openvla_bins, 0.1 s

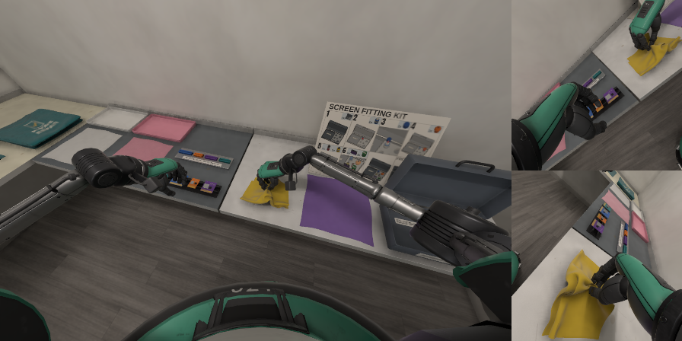R 42 66 667, 0 63 77, -95 -25 21, 1, tips 14 35 125, 21 51 126, 4 51 126, -13 47 122, -28 49 109. L -244 51 529, 0 64 77, -38 71 -59, 30, tips 15 -25 124, 21 -70 125, 4 -69 126, -13 -70 122, -28 -72 109. Base. Camera 604, 0 -64 -77

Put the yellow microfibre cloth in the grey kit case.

131 119 116 128 128 128 0 128 128 128 128 128 128 128 128 128 128 128 128 128 128 128 128 128 128 128 128 128 79 128 128 128 128 128 128 128 128 128 128 128 128 128 128 128 128 128 128
